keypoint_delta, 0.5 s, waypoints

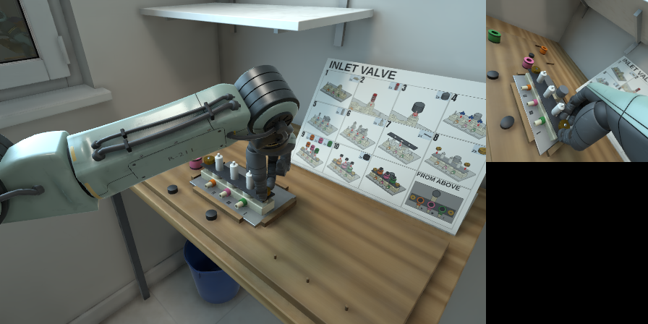R 35 360 498, 1 100 2, 22 -2 97, 16, tips 19 39 148, 31 73 150, 8 74 149, -14 48 76. Base. Camera 448, -1 52 86, 100 2 0

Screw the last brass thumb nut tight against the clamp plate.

R498500501497499518509500479t504515496i499491497m500494498r500501494 B500500500
